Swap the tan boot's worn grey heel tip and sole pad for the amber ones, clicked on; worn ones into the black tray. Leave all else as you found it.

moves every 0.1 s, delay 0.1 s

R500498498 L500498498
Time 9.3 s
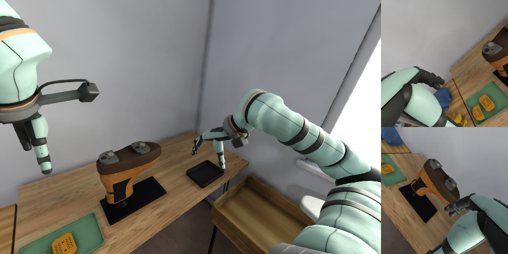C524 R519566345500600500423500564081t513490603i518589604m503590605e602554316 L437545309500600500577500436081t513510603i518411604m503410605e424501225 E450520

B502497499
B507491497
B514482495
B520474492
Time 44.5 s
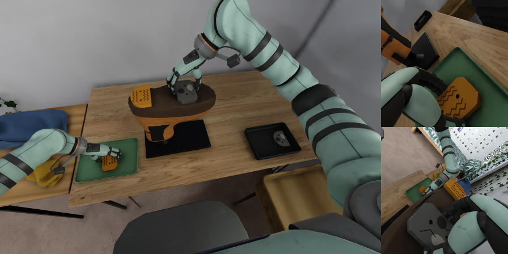C556 R499583340500600500402500480052t513508605i517573606m503573605e579570316 L423650311500600500404500473051t513492605i518429605m503429605e379586240 E488550

Rt506553475i500462489m501478494
hold
hold
hold
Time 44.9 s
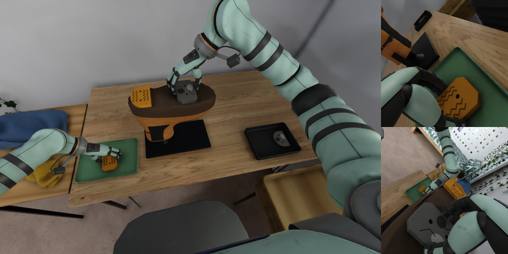C556 R499583340500600500402500480051t514509605i520572606m504573605e579570316 L423650311500600500404500473051t513492605i518429606m503429605e379586240 E488550

hold
R501495498t504551477i497464490m499479495 L500491498
R501491498t504550478i497465490m499480495 L500483499
R501486498t504547481i497468492m500481496 L502473499
R502484498t504543485i497471494m500483497 L503464499
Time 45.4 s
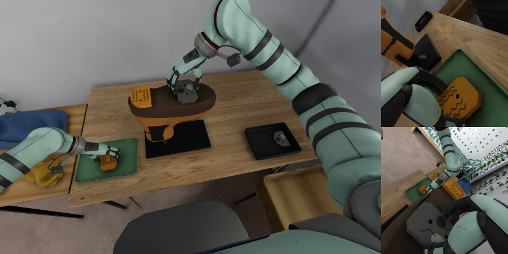C556 R499582340500600500402500481051t513509605i520572606m504573605e579569316 L423648310500600500404500473051t513492605i518429606m503429605e378584240 E488550

R506478498t505545484i498470493m500482496 L504456501500501500500
R513473499t505546483i499469493 L507449503
R528478498t505547482i499468493 L508447503
R543488495m500481496 L509446502500501500500
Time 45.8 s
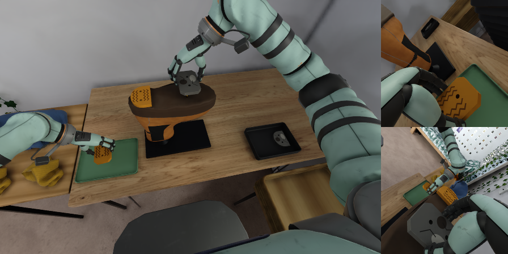C556 R502572340500600500402500480051t513509605i518572606m504573605e581562317 L425628311500600500404500474051t513492605i518429606m503429605e374574241 E488550

R551498494t506548481i499467492e538502482 L510446502
R552504494500501500500t506549479i499466491e537506478 L511446503
R550509495 L513448505500501499500
R549513495 L516449506
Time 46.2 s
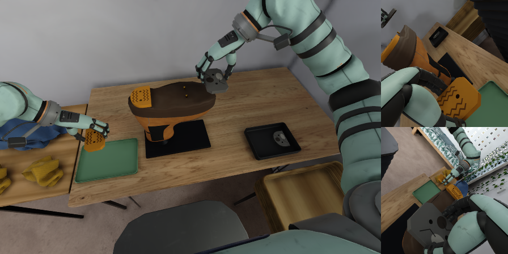C556 R522571338499600500402499481051t514509605i517572605m503573605e597562310 L428605313499600501403500474051t513492605i518429606m503429605e371562245 E488550

R548517495 L520451507499501500500
R546520495 L524453509499502500500
R545524495t502549479e523511472 L529457511
R543527495e520514472 L534461513
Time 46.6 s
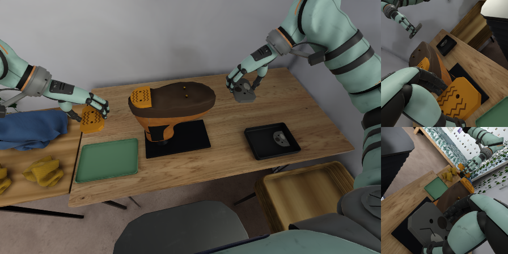C556 R543578336499600500402499481051t515509605i515572605m502572605e612565297 L437583316500600500403500477051t513492605i518429606m503429605e373553255 E488550

R540531495e516514473 L538466515501501500500
R537534496e512515474 L542472517
R534535496e508517477 L545478517
R532537496t502549480e505519479 L546484517500501499500
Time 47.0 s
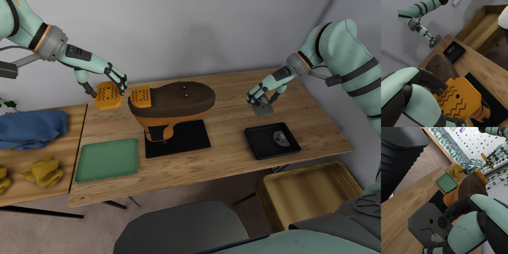C556 R561592335499600500402499481051t515509605i515572605m502572605e620571284 L454568323499600500402499478051t513492605i518429606m503429605e383546271 E488550

R528539496e502521481 L547489518
R526541496 L548493520
R524542496 L548498519
R521542497 L548500519
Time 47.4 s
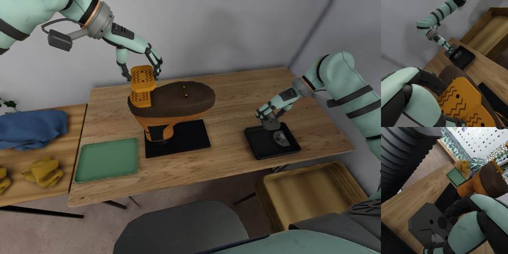C556 R574610333499600500402499481051t513509605i515572605m502572605e621580274 L475563332499600499402499479051t513492605i518429606m503429605e399542286 E488550

R518540497t502548480i502466491 L546501518502501499500
R515536497e490521492 L541501516
R510526497 L529501512
R506515498 L517500507
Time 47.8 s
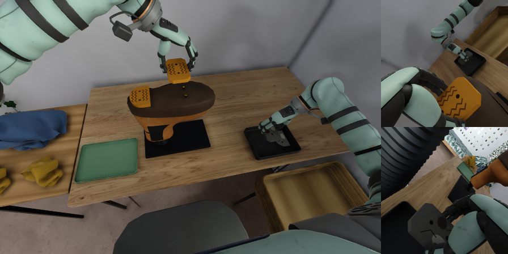C556 R582627332499600500402499481051t512509604i517572605m503573605e618589269 L494563339500600500402499480051t513492605i518429606m503429605e417541295 E488550

R502505499i500468492 L507499502
Lt500474495i499516498
Rt508548482i499469493
hold
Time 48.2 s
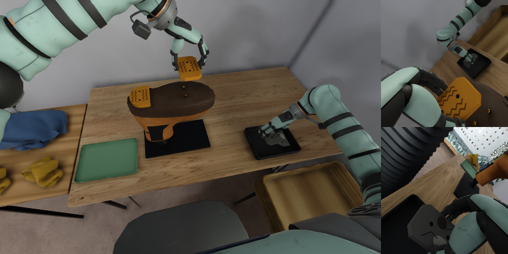C556 R585634332500600500402500481051t507509604i520571605m504573605e617591268 L501564342500600500402500480051t513492605i518429605m503429605e422541297 E488550

R499498499500501500500t510547483i497470493
hold
hold
Rt509547482 L497499498
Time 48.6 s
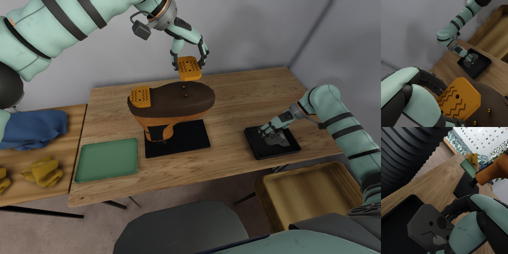C556 R585634332500600500402500482051t509508604i519571605m504573606e617591268 L501564342500600500402500480051t512492604i517429605m503429605e422541297 E488550

hold
Rt509549481i498468492
hold
hold
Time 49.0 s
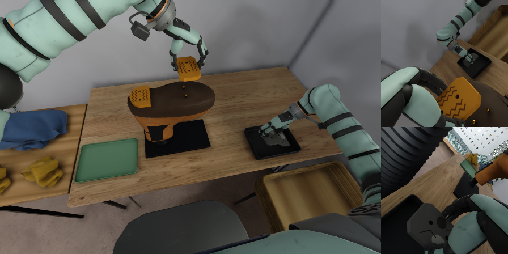C556 R584634332500600500402500482051t513508604i518572605m504572605e617591268 L500564342500600500402500480051t512492604i517429605m503429605e422541297 E488550

R500503499 L498504496
R500509499t503548482i501469493m500484496 L497513494500501500500
R500518499 L495524492500502500500
R500526500500499499500t502547482i501470493 L494531491500502500500
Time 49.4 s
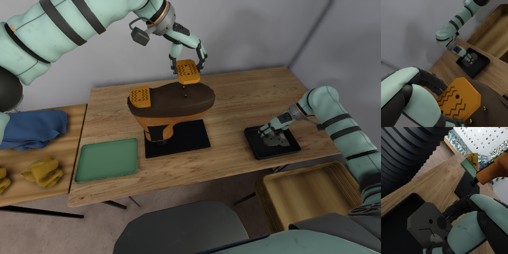C556 R585636332500600500402500482051t516508605i516571605m503571605e616593268 L500567341500600501402500480051t512492604i517429605m503429605e421543296 E488550

R500525500t502546483 L496526493
R500520499 L499517497
R500514498 L500508498
R500509498
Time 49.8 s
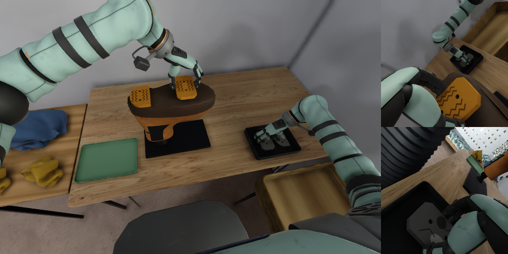C557 R585647332500600499402500481051t515508604i518571605m502571605e612598268 L499579339500600500402500482051t512493604i517429605m503429605e418551295 E488550

Rt501547483 L499498498
R499499499
hold
Lt502473496
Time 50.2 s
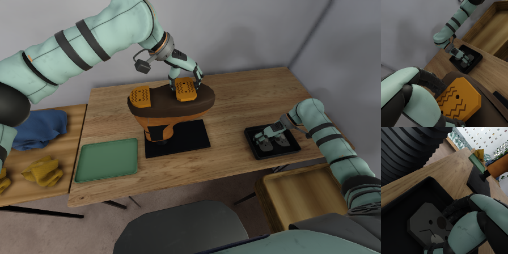C556 R585650332500600500402500481051t513508604i518571605m503572605e610599268 L499580339500600500402500482052t512493604i517429605m503429605e418551295 E488550

R499498499t503537490i499477496m501487498
Rt501513499i500492500m500495500 L500499499
Rt501500500i500501500m499500500 L499500499
Rt501499500i500501500m499501500 L499502499
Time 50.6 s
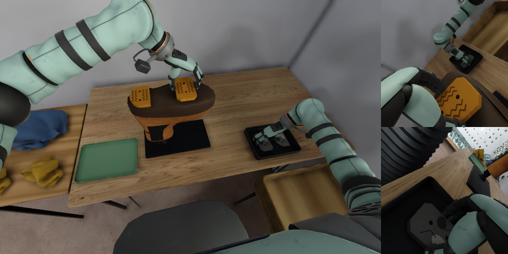C556 R585650332500600500402500481052t512508604i518572605m503572605e610599268 L499580339500600500402500482052t512494604i517429605m503429605e418551295 E488550

Rt500499500i500502500m500502500 L499503499
Rt500499500i500502500m500502500 L499503499
Rt500496499i500505500m500505500 L499503498
Rt500491499i500510500m500509500
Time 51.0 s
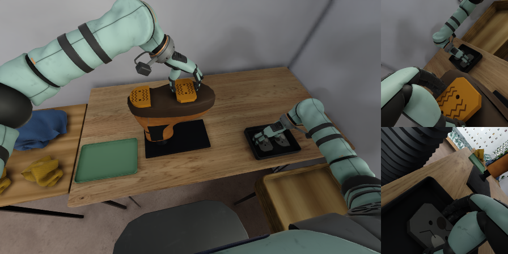C556 R585650332500600500402500481058t512504604i518574605m503575606e610599268 L499581339500600500402500482052t512494604i517429605m503429605e418552295 E488550

Rt500494500i500507500m501507500
Rt501498501i500502500m501502500
Rt501502501i500497500m501498500 L499499499
Ri500496500m500496500
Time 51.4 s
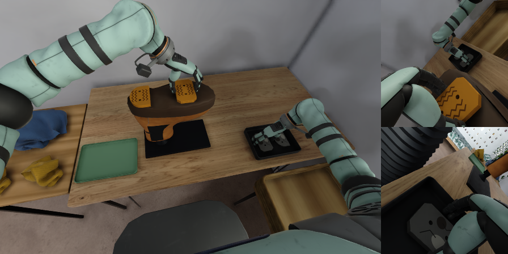C556 R585650332500600500402500481072t512498604i518583606m503582606e610599268 L499582339500600500402500482052t512494604i517429605m503429605e418553295 E488550

Rt500502500
Lt503470495i500517498
Lt504457487i500526494m501516496
Lt505454485i500529493m501517496
L499501498t505453484i499530493m501519496
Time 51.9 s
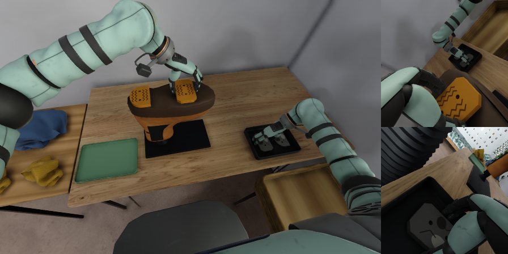C556 R585650333500600500402500481066t513500605i518578606m503579606e610599268 L499582339500600500402500482052t513494604i518430605m503429605e418553295 E488550

L499503498
L499505498
L499507499
L499509499
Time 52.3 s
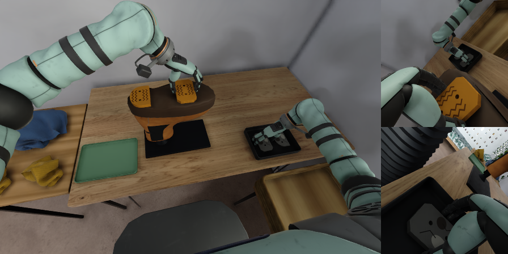C556 R585650333500600500402500481065t513500605i518578606m503579606e610599268 L499582339500600501402500482051t512493605i517430605m504429605e418553295 E488550

L499511499
hold
hold
L499507499
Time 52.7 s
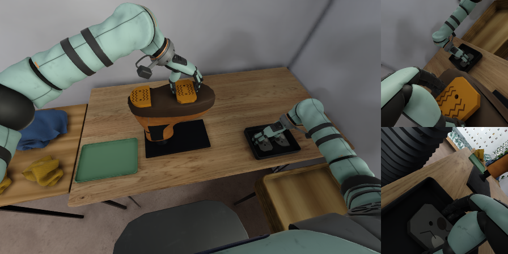C556 R585650333500600500402500481065t513500605i518578606m503579606e610599269 L499583340501600501402501482051t512493604i517430605m504429605e418554296 E488550

L499503499
L499499499
L499495498
L499495498
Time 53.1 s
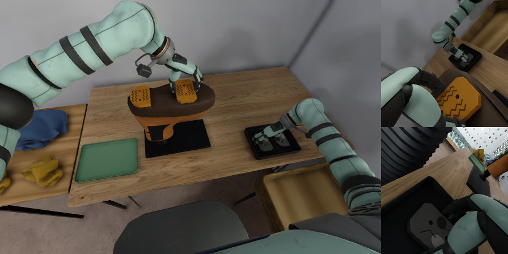C556 R585650333500600500402500481065t513500605i518578606m503579606e610599268 L499582339500600500402500482051t513493604i517430605m504429605e418553295 E488550

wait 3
Lt503459488i500526494m500516496
Lt501482498i500511499m500507499
Lt500501500i500499500m500499500
Lt500501500
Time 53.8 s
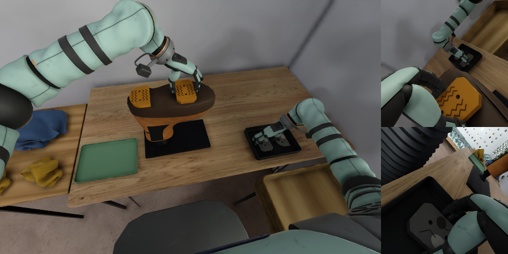C557 R585650332500600500402500481065t513500605i518578606m503579606e610599268 L499582339500600500402500482053t513494604i518429605m504429606e418553295 E488550

Lt500501500i500499500m500499500
Lt500501500i500498500m500498500
Lt500504499i500496500m500496500
Lt500508499i500490500m500491500
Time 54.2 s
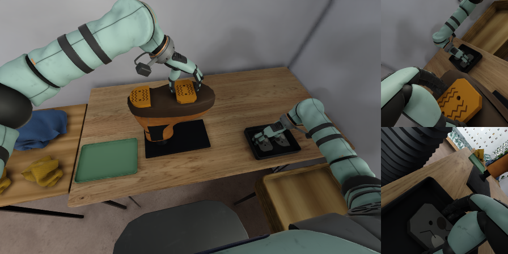C556 R585650332500600500402500481065t513500605i518578606m503579606e610599268 L499581339500600501402500482058t513497604i517426605m504426606e418552295 E488550

Lt500506500
Lt500503501i500496500m500496500
Lt500499501i500502500m500501500
R500492499 L499494498
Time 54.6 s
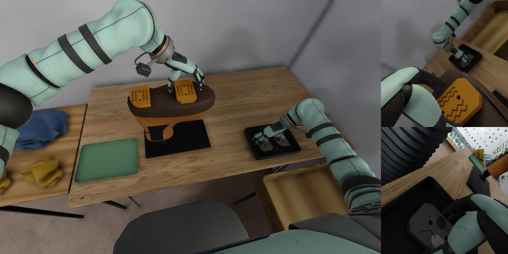C556 R585650332500600500402500481065t513500605i518578606m503579606e610599268 L499582339500600500402500482072t512503604i517418606m504419606e418552295 E488550

R500484499 L499487498
R500472498e508491500 L497476497
R501458498 L494465494
R505451494 L486463487
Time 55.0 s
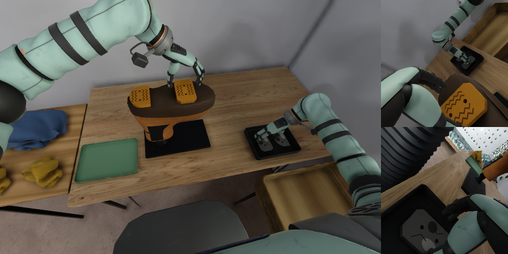C557 R585641332501600500402500481065t513500605i518578606m503579606e613596268 L498574338500600501402500482069t512502605i517421606m504420606e417549295 E488550

R511450488500500501500 L477466479
R515453484 L470471473
R517457483 L466477470
R514467486e513478491 L467481471499500500500
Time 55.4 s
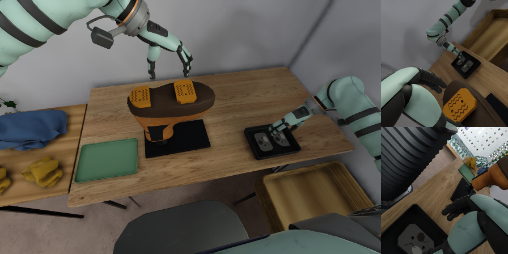C556 R591620327500600500402500481065t513500605i518578606m503579606e623583264 L488560329500600501402500482069t512502605i517421606m504420606e408541291 E488550

R509479491 L469484474
R505489496 L477488480
L485492487
L492496493
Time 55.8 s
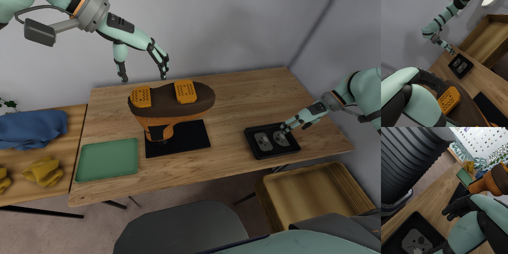C556 R595613325500600500402500481065t513500605i518578606m503579606e628576261 L476555320500600501402500482069t512502605i517421606m504420606e395537283 E488550

L497498497
R499498498
R499498498
hold
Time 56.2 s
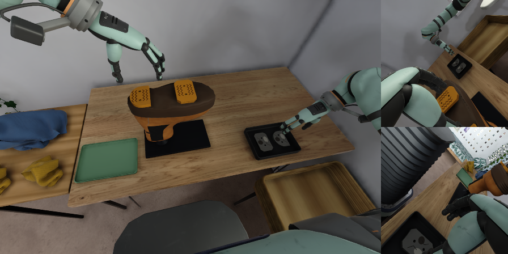C556 R594613324500600500402500481065t513500605i518578606m503579606e627576261 L475554319500600500402500482069t512502605i517421606m504420606e394536281 E488550

hold
hold
hold
hold
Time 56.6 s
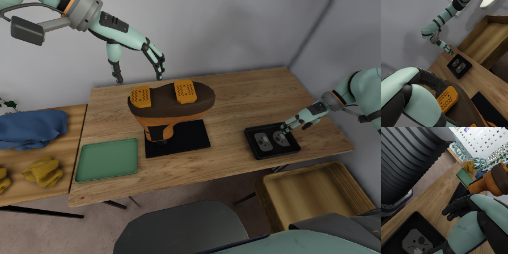C556 R594613324500600500402500481065t513500605i518578606m503579606e627576261 L475554319500600500402500482069t512502605i517421606m504420606e394536282 E488550

done
